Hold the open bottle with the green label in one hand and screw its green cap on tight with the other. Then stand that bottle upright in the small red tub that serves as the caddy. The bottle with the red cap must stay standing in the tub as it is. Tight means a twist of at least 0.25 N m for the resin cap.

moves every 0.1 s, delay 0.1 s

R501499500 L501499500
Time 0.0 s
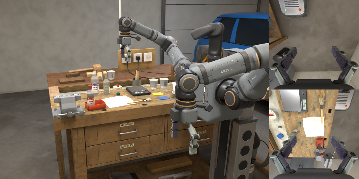C517 R482573649500600500536500407106e552552671 L541609447500600500536500407106e620530455

R502498500
R502495500e500496500 L501496500e499496500
R502491500e500492500 L502491500e500492499
R501486500e500486500 L502486499e500487499
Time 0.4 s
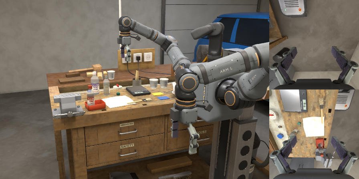C517 R482573649500600500536500407106e552552671 L541608447500600500536500407106e619530455

R501482500e499482500 L502482499e499482500
R501477500e500477500 L501478500e499477500
R501473500e500473499 L501474500e499474501
R502469500e502468497 L501470500e499471503
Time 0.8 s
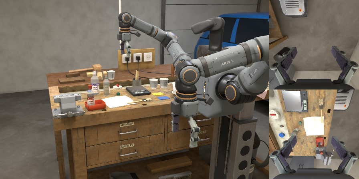C517 R482566650500600500536500407106e552546671 L541602447500600500536500407106e620524455

R502468499e502466496 L501468500e500472503
R502469499e502468497 L502469500e500472503
R501472499e500471498 L502472500e499473501
R501474500e499474500 L501474499e499474500
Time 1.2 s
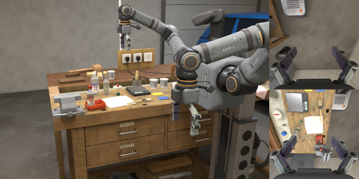C517 R482555649500600500535500407106e553535670 L542591447500600500536500407106e620514456

R501474500e500474500 L501474499e499474500
R501473500e500473499 L501473500e499474500
R502474500e500474500 L501474500e499474500
R502475500e499476500 L502475500e499474500
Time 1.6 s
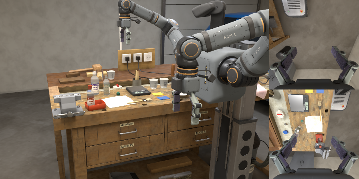C517 R482546649500600500536500407106e553526669 L541582447500600500536500407106e620505456

R502474500e500475500 L502475500e499474500
R501474500e500474500 L501474500e499474500
R501472500e500472499 L501473500e499473501
R501473499e500473500 L501473500e499473500
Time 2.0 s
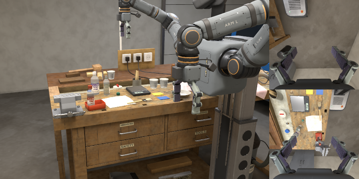C517 R482538650500600500536500407106e553517670 L541573447500600500536500407106e620496456

R502472500e500472499 L502472500e499473500
R502473500e500474500 L502473500e499474500
R502474500e500475500 L502474499e499474500
R502473500e500473499 L501474499e499474500
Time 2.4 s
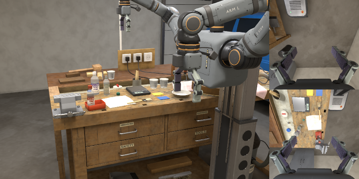C517 R482528650500600500536500407106e553507669 L542564447500600500536500407106e620487456

R501474499e500474499 L501474500e499474500
R501473499e500472499 L501474500e499473501
R502474500e499475500 L502475500e499474500
R502473500e500474500 L502474500e499474500
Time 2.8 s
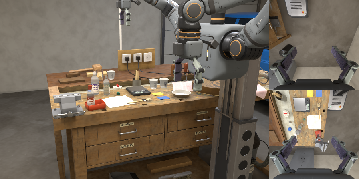C517 R482519649500600500536500407106e553498669 L541555447500600500536500407106e620478456

R502474500e500474500 L502474500e499474500
R502474500e500474499 L501473500e499474500
R502474500e500475500 L501474499e499474500
R502474500e500474500 L501474499e499474500
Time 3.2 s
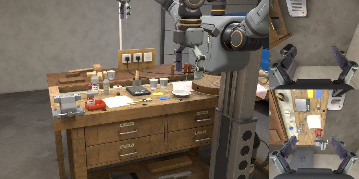C517 R482511650500600500536500407106e553490670 L541546447500600500536500407106e620469456

R501474500e500473499 L502474500e499474500
R501474500e500474500 L502475500e499475500
R502473500e500473499 L502474500e499474500
R502474499e500474500 L501475500e499474500
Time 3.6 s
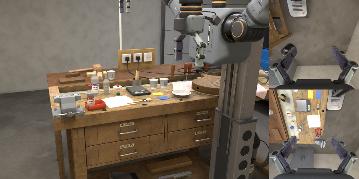C517 R482502650500600500536500407106e553481670 L541537447500600500536500407106e620460456

R502475499e499476501 L501475500e498474500
R502478500e498480503 L502478500e498475498
R502481500e497484504 L502482499e499479497
R502486500e498488502 L502487500e499485497
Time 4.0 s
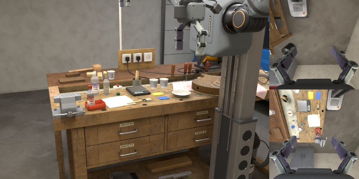C517 R482494650500600500536500407106e553473670 L541529447500600500536500407106e620451456

R502491500e499491501 L501491500e499490499
R502495500
hold
L502498499
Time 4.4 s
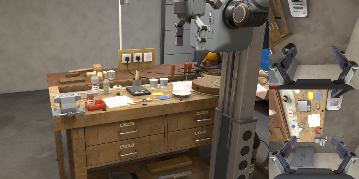C517 R482491649500600500536500407106e552470671 L541526447500600500536500407106e619447455

hold
hold
hold
R498503501
R493509503499499501460
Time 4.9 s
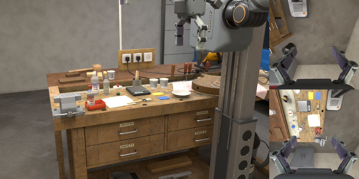C517 R482491649500600500536500407106e552470671 L541526447500600500536500407106e620447455

R484519507497499501460
R476529511495499501460
R470541516495499501460
R466549519495499502460
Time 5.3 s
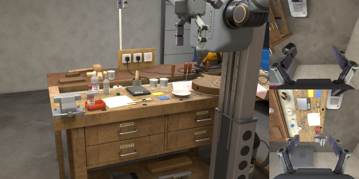C517 R477496651500600497536497407086e549474672 L542526447500600500536500407106e620447455

R466555521495499502473
R468557522496500502500
R471560522497501502500e478550499
R474561522498502501500e485540497
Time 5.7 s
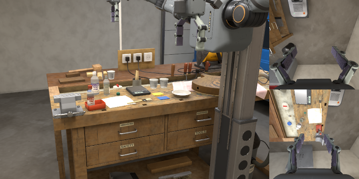C517 R465515658499599490537491408062e541490673 L541526447500600500536500407106e620447455

R477564522499502501500e489530497
R480566522500502501500e489534495
R483569522501502501500e488542492
R485570521501502501500e486547487
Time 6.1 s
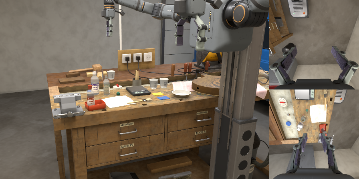C517 R456537666498599487535489407045e536503672 L541526447500600500536500407106e620448455

R487571520503502500500
R488572519504502500500
R490572518506501499500
R492571517508500499500
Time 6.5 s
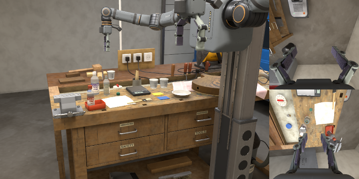C517 R450562673498599488533490406045e531519668 L541526447500600500536500407106e620448455

R494565513508498499500
R496557510508497499500 L502500499
R497542506506497500500
R499527503505498500500
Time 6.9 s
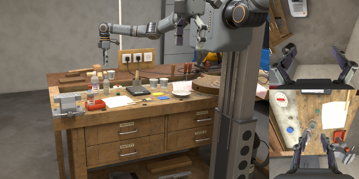C517 R447586679500600496534496406045e526531659 L541526447500600500536500407106e620448455

R500513501
hold
hold
hold
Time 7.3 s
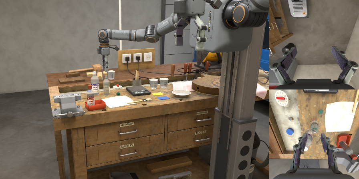C517 R446594679500600500536500407045e525534656 L541526447500600500536500407106e620447455

hold
hold
R502498500
R503497500
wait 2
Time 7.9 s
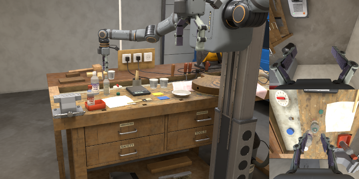C517 R447593680500600500536500407045e525534657 L541526447500600500536500407106e620447455

hold
hold
R502501499
R503504498
R503510498
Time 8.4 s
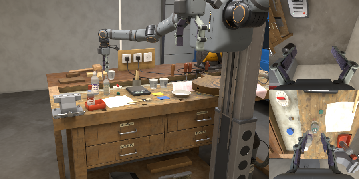C517 R447594680500600500536500407045e525534657 L541526447500600500536500407106e620447455

R503514498
R503517498
R503517498
R503516498
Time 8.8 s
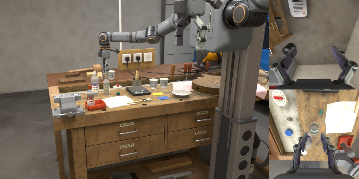C517 R447599679500600500536500407045e525535656 L541526447500600500536500407106e620447455

R502513499
R502509500
R501505499
hold
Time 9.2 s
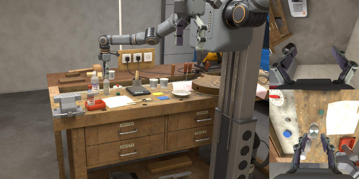C517 R447604679500600500536500407045e525537654 L541526447500600500536500407106e620447455

hold
hold
R502498500500500500467
hold
hold
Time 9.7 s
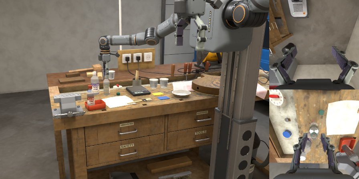C517 R447604679500600500536500407045e524537654 L541526447500600500536500407106e620447455

hold
hold
hold
hold
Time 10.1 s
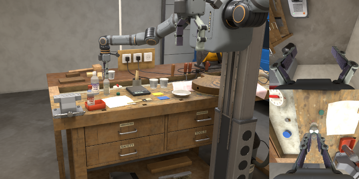C517 R447604679500600500536500407018e524537654 L541526447500600500536500407106e620447455

R502499499500500501492
hold
hold
hold
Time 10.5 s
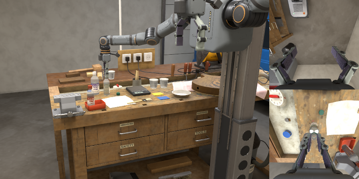C517 R448604679500600500536500407018e525537654 L541526447500600500536500407106e620447455

hold
hold
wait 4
R501496498500500500500 L500501500502498502500
R501492497 L497504500505497504469
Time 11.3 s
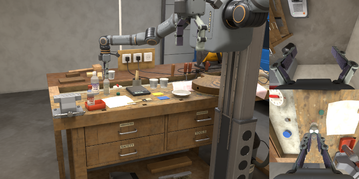C517 R448604679500600500536500407018e525537654 L541526447500600500536500407106e620447455

R501485492500498500500 L493508500510493508500
R502478485501495500500 L489511500515490511500
R500472474501492499500 L485515501520487513500
R497466465501489499500 L483517502523486514500
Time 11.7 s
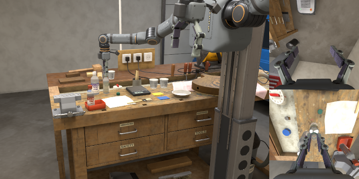C517 R447600676500600501539501408018e526537656 L538529448490599512543515411094e623456448

R492464457500487499500 L481518504523485513500
R487463453500485499500 L480516505522486512500
R481462452500484499500 L482514505519487509500
R476461453500483500500 L483513504517489507500e499583488
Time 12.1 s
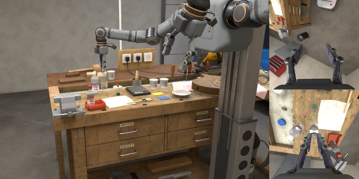C517 R444588661501600502553501415018e525537654 L531535449471589535552545428075e628481436

R473460454500483502500 L484511504515490506500e493567494
R471460454500484503500 L485511504514491505500e494547498
R471462454501484504500 L488510505513492504500e498521500
R471463453501484504500 L490509506513492504500e500503501
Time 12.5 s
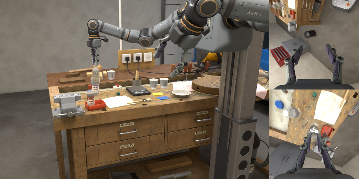C517 R434575645500600502569502428018e515538643 L524539450460579546557561444075e627505432

R472466451501483505500 L490510506514492504500
R473468449501483505500 L487511506515491504500
R476472446501482506500 L483513508518489503500
R478477443501482505500 L478516509521488503500
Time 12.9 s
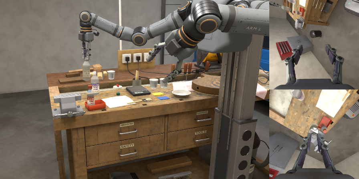C517 R424563628494600503582507443018e506535628 L519543452452568555558572462075e627510433

R483482440501482505500 L472519511524486502500
R488487438501482504500 L468522515527485501500
R494492436501483503500 L463526520530484498500
R499497436501483502500 L459528524531484496500
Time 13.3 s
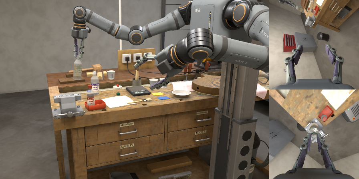C517 R419558606488599503592512463018e501532614 L508550455440550563560580495075e621534438

R504501436501484501500 L456530528532485494500
R509504436500484499500 L454531531531486493500
R513507436500485498500 L453531536530488491500
R516510437500486497500 L454531540529489489500
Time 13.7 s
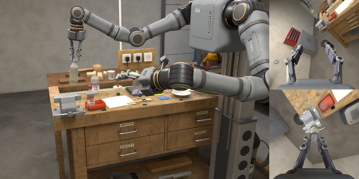C517 R420558583487599502597513481018e501533600 L492561464431528567563570535075e608558454

R519512438500486497500 L455529544527491488500
R521513439500487496500 L458529546525492487500
R523514440500487496500 L460527548523494486500
R524514441500488496500 L462526550521495485500
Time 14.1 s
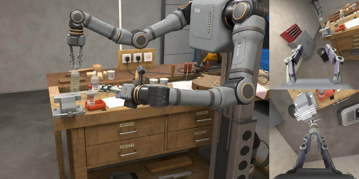C517 R426563562491600501600509498018e504534587 L476572479427515567566544561075e593569472

R526515441500488496500 L464525553519497484500
R527515441500488496500 L467524554517497484500
R527515443500488496500 L471521552514498485500
R526514445499489496500 L477517547511499487500
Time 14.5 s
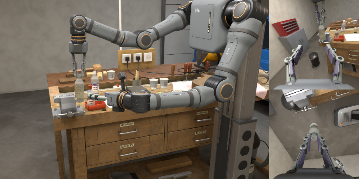C517 R435569541496600501599504513018e508534576 L462581497427512568569516571075e581570488

R523512452499491497500 L484512536508500490500
R520510460499492498500 L491508524505500493500
R516507472 L496504512
R511503482499496499500 L500501505501500498500
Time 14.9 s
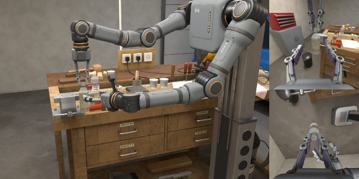C517 R442574524500600501597500524018e512530567 L456586509429513569570501572075e574569496

R507500491
R504499497500499500500
hold
hold
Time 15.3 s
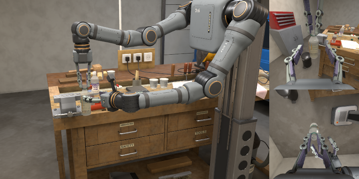C517 R444575521500600500597500526018e513529565 L456586510429514569570500572075e573568497

hold
hold
hold
R503498503 L502498501
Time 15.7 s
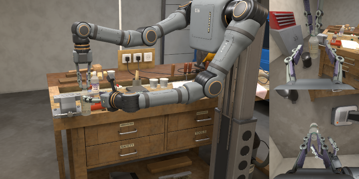C517 R444575521500600500597500526018e513529564 L456586509429514569570500572075e573568497

L503497501
hold
hold
hold
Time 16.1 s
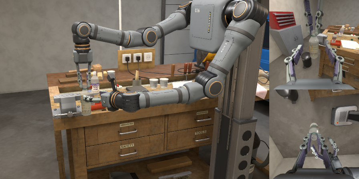C517 R444575521500600500597500526018e513529565 L456586510429514569570500572075e574569497

R502498502
hold
L500500502
L499501503
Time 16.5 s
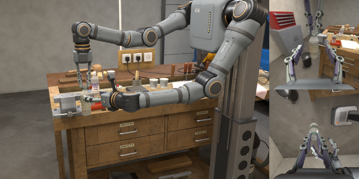C517 R444575521500600500597500526018e513529565 L456586510429514569570500572075e574569497

L496504506
L492508510
L488512514
L486514517
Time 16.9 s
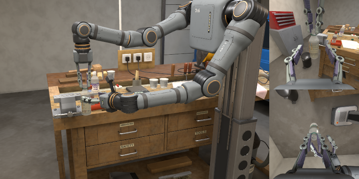C517 R444575521500600500597500526018e513529565 L454588512429513569570500572075e572568497

L485514518
L485512517
L487508516
L490505513
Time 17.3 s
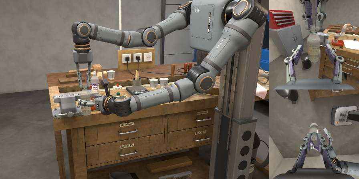C517 R444575521500600500597500526018e513529565 L448593517429513569570500572075e566564499

L493502510
L495500507
L497499505
hold
